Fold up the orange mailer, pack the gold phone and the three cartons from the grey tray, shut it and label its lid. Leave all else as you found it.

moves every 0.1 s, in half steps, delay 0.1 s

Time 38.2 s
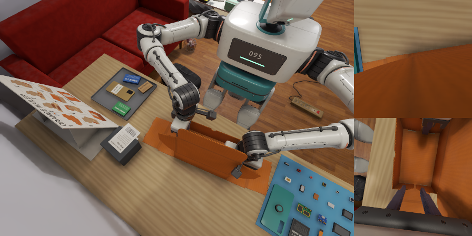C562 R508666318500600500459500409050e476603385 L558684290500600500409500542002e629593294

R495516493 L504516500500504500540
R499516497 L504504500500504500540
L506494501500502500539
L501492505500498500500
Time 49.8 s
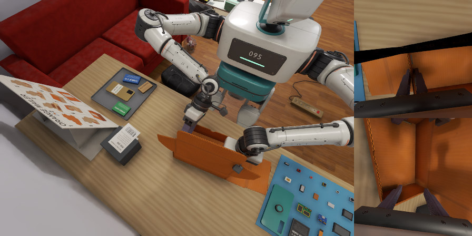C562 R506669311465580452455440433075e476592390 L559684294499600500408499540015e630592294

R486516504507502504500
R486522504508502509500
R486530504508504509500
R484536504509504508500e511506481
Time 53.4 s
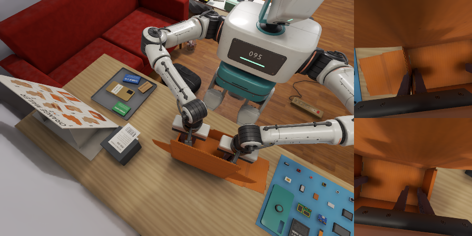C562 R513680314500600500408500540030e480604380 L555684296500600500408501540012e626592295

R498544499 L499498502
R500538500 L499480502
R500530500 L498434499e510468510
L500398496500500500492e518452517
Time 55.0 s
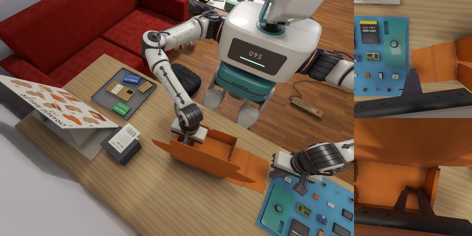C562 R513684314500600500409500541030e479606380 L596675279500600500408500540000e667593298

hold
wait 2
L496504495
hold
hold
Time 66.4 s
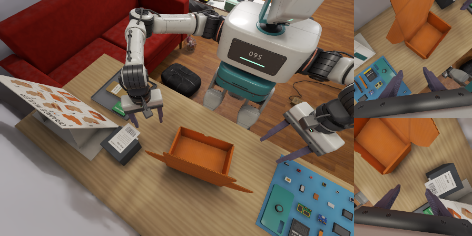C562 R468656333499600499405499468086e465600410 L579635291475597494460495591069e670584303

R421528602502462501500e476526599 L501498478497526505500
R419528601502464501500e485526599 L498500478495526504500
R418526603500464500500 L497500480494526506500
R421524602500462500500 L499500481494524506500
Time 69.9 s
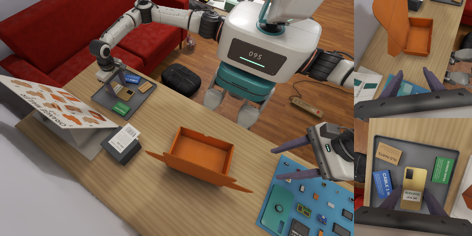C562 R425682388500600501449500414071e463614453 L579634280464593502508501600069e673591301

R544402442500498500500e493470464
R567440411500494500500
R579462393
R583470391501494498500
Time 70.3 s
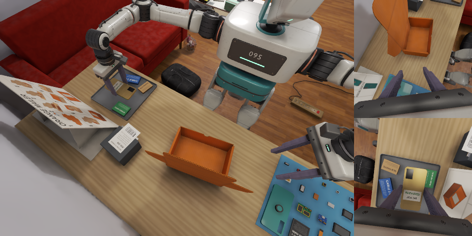C562 R436664373499600500451499413071e461608441 L579634280464593502508501600069e673591301

R585474392500494500500e498472414
R583476391498494499500e505470406
R583474391498494499500e513472401
R583474391498494499500e521476399
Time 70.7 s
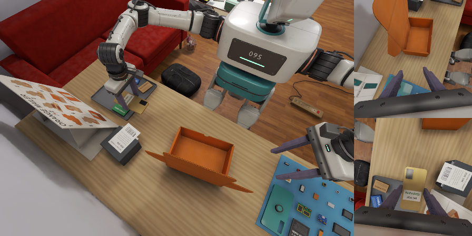C562 R455658349500600500455500411071e462602420 L579634280464593501508501600069e673591301

R584476393498494499500e529478397
R589478396500494500500e539478400
R599486407499496502500e543484405
R609494417497496501500e545490417
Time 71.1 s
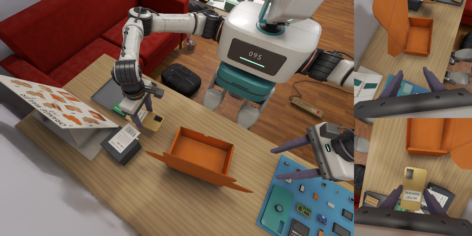C562 R474653326500600501459501409071e470597397 L579634280464593501508501600069e673591301

R616504430498496499500e547492426
R622508439498496499500e551496428
R625510442498496499500e557498429
R624514444500496500500e567502427
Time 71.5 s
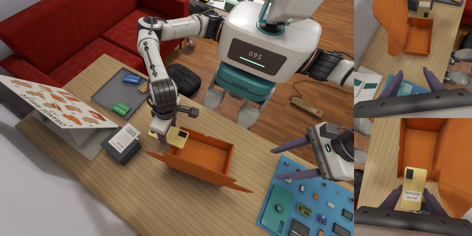C562 R500654310500600500462500408071e482596380 L579634280464593501508501600069e673591301

R620528447500496500500e571508432
R608540451e565518443
R564528472e538512469
R521508491
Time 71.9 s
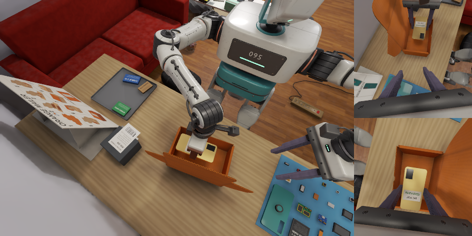C562 R525661299499600501464501407071e496599368 L579634280464593502507501600069e673591301

hold
R497498501
L500500500
hold
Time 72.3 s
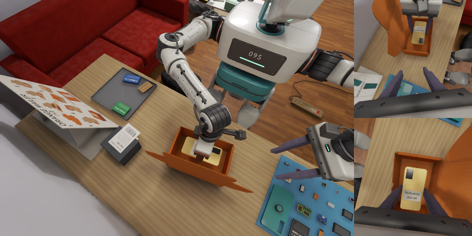C562 R526661299500600500464500407071e496598368 L579634280464593502508501600069e673591301

R497500501
hold
hold
hold
R499532502
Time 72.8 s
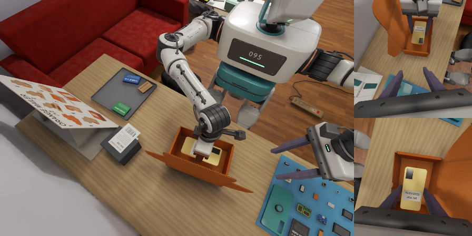C562 R525661299500600500464500407071e495599368 L579634280464593502508501600069e673591301

R499566502
R498580499
R500574500
R500560500
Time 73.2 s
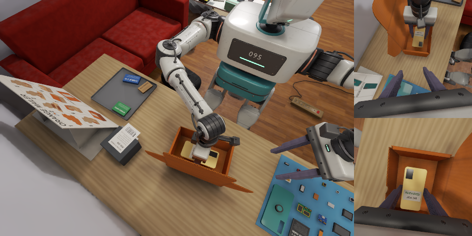C562 R525677299500600500464500407071e494607367 L579634280464593502508501600069e673591301

R498544499498500499514e497518498
R500524500498500499511e497504501
hold
hold
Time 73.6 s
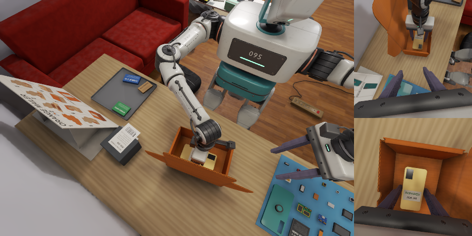C562 R525683299500600500464500407082e493609367 L579635280464593502508501600069e673591301

hold
hold
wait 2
R500440500
R495380501500498500496
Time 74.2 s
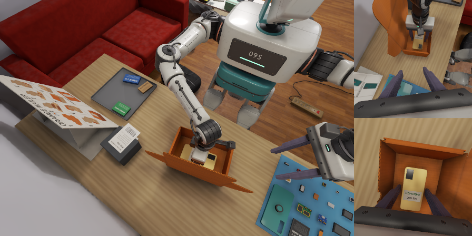C562 R525678299500600500464500407082e493607367 L579635280464593502508501600069e673591301

R470370515
R439394530502498501489e472446537
R405432545e449464556
R383468555500496500493e433486570
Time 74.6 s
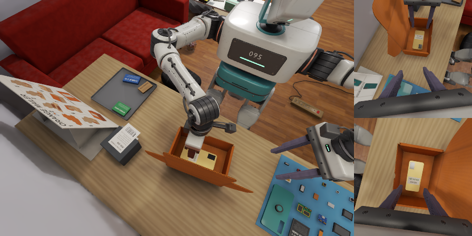C562 R509655307499600499465499406064e487596376 L579635280464593502508501600069e673591301

R374486564e429502577
R376490568502496501497e438506577
R389500582502496501500e441508588
R401508598502496501500e443512601
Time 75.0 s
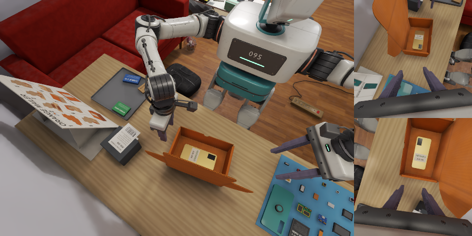C562 R486653321500600499468499405061e472597394 L579634280464593502508501600069e673591301

R414516610e447518613
R426522617503496499500e458522619
R432526620e468526620
R431526622502498501500e480528620
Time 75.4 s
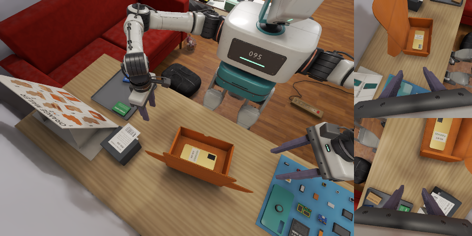C562 R469658346500600499471499404061e462602421 L579634280464593502508501600069e673591301

R431526622502498501500
R432526620501496498500
R432524620
R431526622502496501500
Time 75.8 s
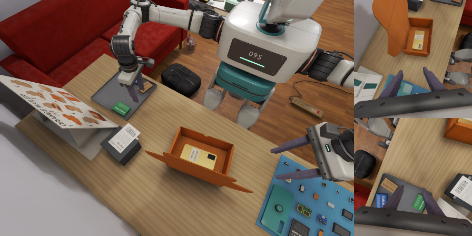C562 R453663373500600499473499404061e462610447 L579634280464593502508501600069e673591301

R431526622
R431526622502498501500
R432524620503498499500
R437522611503496499500
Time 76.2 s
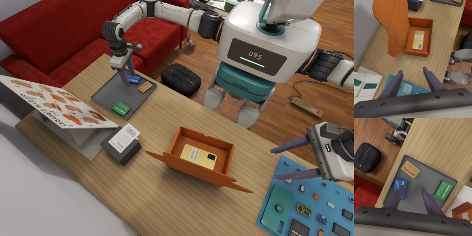C562 R438669400500600499475499403061e469616467 L579634280464593502508501600069e673591301

R460514569
R487506523
hold
hold
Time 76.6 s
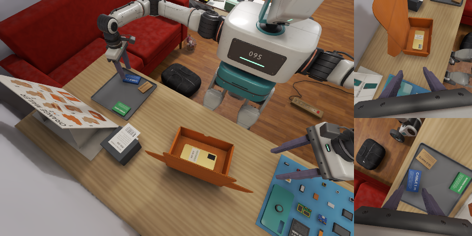C562 R433671409500600500476500403061e472618472 L579634280464593502507501600069e673591301

hold
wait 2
R501498498
hold
hold
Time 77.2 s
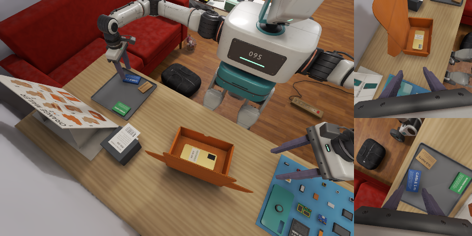C562 R433671409500600500476500403061e472618472 L579634280464593502508501600069e673591301

hold
R500528500
R500556500
R500560500
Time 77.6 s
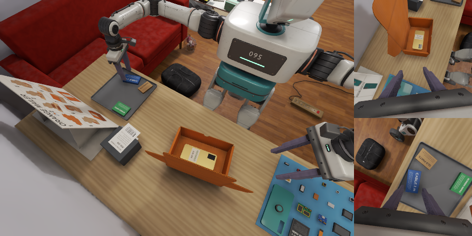C562 R433677409500600500476500403061e472618472 L579634280464593502508501600069e673591301

R501546498
R500524500
R500506500
hold
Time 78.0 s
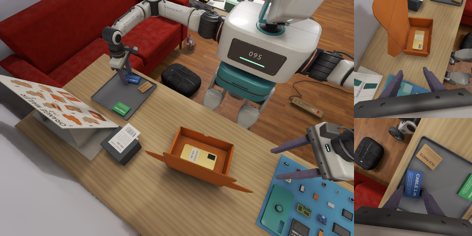C562 R433683409500600500476500403061e473618473 L579634280464593502508501600069e673591301

R500500500499500502481
hold
hold
hold
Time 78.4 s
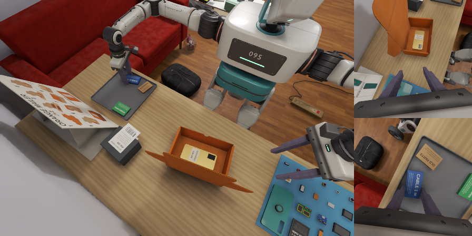C562 R433683409499600500476500403049e473618473 L579634280464593502508501600069e673591301

hold
hold
R506444490
R516394472500500500490
R538406434
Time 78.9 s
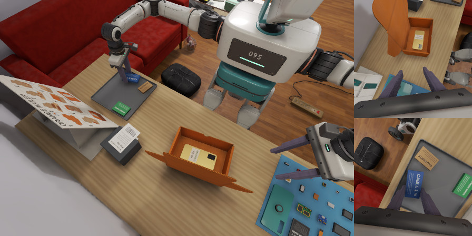C562 R435672406499600499476499403049e472617471 L579634280464593502508501600069e673591301

R556444398501502498500
R564468380501504498500e462466414 Le500500500
R568476377501504498500
R566476376498504499500
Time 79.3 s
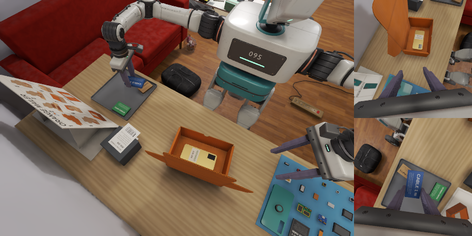C562 R450662378499600501474500404049e464611453 L579634280464593501507501600069e673591301

R568480377498504499500
R568480377498504499500
R566480376498504499500e500468387
R566480376e512464382
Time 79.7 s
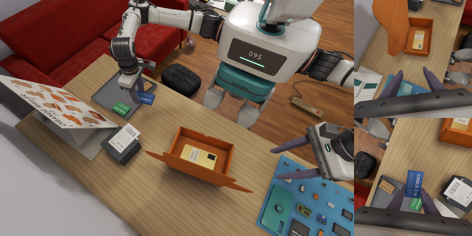C562 R463658354500600501471501404049e461604428 L579634280464593501507501600069e673591301

R567478379497504501500
R568478380
R572482382497504501500
R586490393e551484391
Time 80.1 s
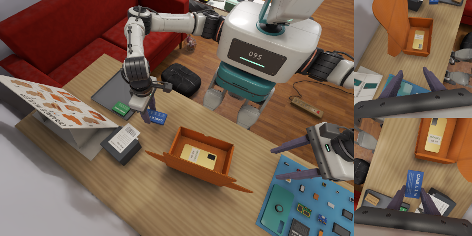C562 R478653328500600500468500405049e468598401 L579634280464593501507501600069e673591301

R602496406499502502500e557484404
R613502424499504502500e559488416
R622508436498504499500e559496425
R626512441e566496429
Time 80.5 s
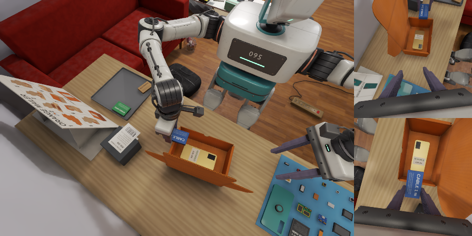C562 R503654310499600500466500406049e482596381 L579634280464593502507501600069e673591301

R626516441498502499500
R621530445
R610540452498502499500
R564528472
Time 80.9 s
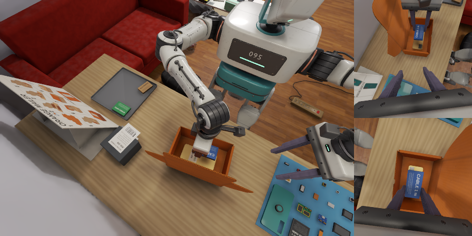C562 R529660298499600500464500407049e499599366 L579634280464593502508501600069e673591301

R519510490
R498500499
hold
hold
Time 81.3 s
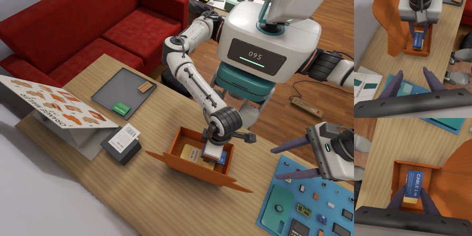C562 R532661297500600500464500407049e500599365 L579634280464593502508501600069e673591301

hold
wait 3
R498530499
R498560499e492526498
R499574502e492526498
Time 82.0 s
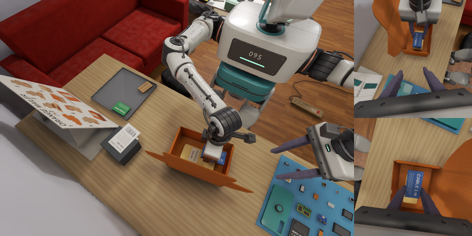C562 R532666297500600500464500407049e499602364 L579634280464593502508501600069e673591301

R500568500
R500554500
R500538500500500500514
R500520500500500500512
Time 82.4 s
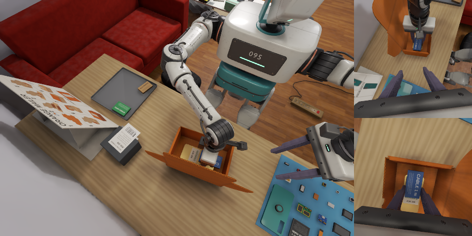C562 R532679297500600500464500407049e498608364 L579634280464593502508501600069e673591301

hold
R500500500
hold
hold
